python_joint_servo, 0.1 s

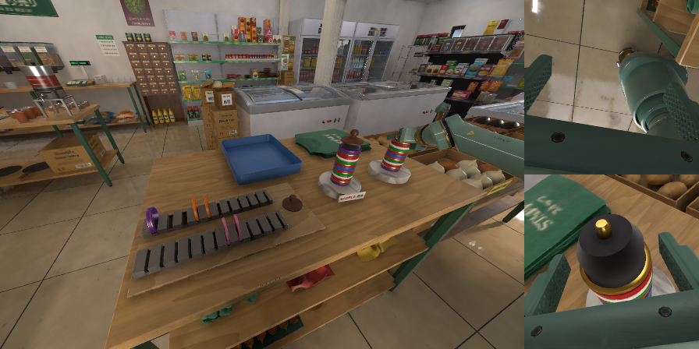R joints 115 80 -101 65 -133 37 31, 628 -749 164, 75 -51 -43, -56 -83 0, 87. L joints 169 68 -129 109 163 -130 83, 433 378 230, -1 0 -100, 0 -100 0, 110. Torso joints 190. Base. Head -20 34. Camera 220 -30 421, 78 -28 -56, -34 -94 0
right.servo_j([2.014, 1.388, -1.758, 1.138, -2.318, 0.639, 0.536])
right.gripper.move(0.087)
left.servo_j([2.942, 1.188, -2.253, 1.906, 2.854, -2.266, 1.457])
left.gripper.move(0.110)
torso.move(0.190)
base.move(0.000, 0.000, 0.000)
head.move(-0.343, 0.591)

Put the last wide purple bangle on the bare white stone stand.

right.servo_j([2.047, 1.476, -1.737, 1.300, -2.420, 0.750, 0.569])
